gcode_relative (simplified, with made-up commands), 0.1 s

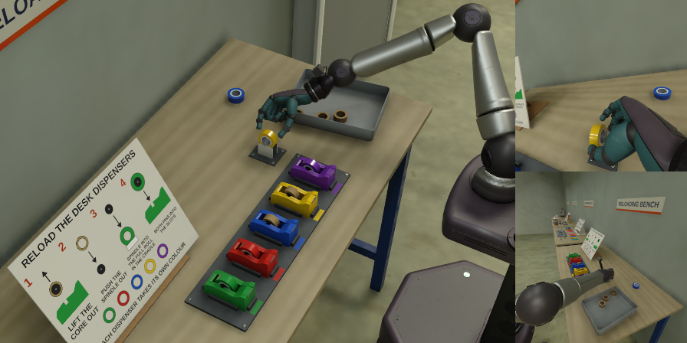R 633 171 83, 0 81 -59, 100 0 0, 31, tips 15 15 125, 15 80 126, 7 44 74, -10 40 66, -21 39 59. Base. Camera -68 1479 1440, 34 -61 -72, -87 -49 0

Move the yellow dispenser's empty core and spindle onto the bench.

G91 G1 X-14.2 Y14.9 Z6.1 A-3.9 B0.1 C-0.1 S28.0
M100 (thumb) 0.0 3.4 0.0
M100 (index) 0.0 -3.6 0.0
